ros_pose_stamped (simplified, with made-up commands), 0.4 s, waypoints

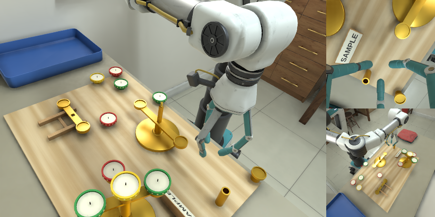R 505 161 147, 1 -2 -100, -98 20 -1, 36, tips 0 -24 199, 21 13 200, -21 12 199. Base. Camera 876 246 572, -63 -39 -67, -61 79 11
pose: {position: {x: 0.5053, y: 0.1614, z: 0.1465}, orientation: {x: 0.631, y: -0.776, z: 0.010, w: 0.001}}
gripper: {position: 0.0362}
thumb: {thumb_x: 0.0000, thumb_y: -0.0245, thumb_z: 0.1995}
index: {index_x: 0.0211, index_y: 0.0127, index_z: 0.1998}
middle: {middle_x: -0.0212, middle_y: 0.0123, middle_z: 0.1992}
base: {forward: 0.0000, left: 0.0000, turn_left: 0.000}

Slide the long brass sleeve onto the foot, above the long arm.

pose: {position: {x: 0.5274, y: 0.2376, z: 0.0935}, orientation: {x: 0.631, y: -0.776, z: 0.001, w: -0.003}}
thumb: {thumb_x: 0.0000, thumb_y: -0.0251, thumb_z: 0.1995}
index: {index_x: 0.0210, index_y: 0.0126, index_z: 0.1993}
middle: {middle_x: -0.0207, middle_y: 0.0126, middle_z: 0.1995}
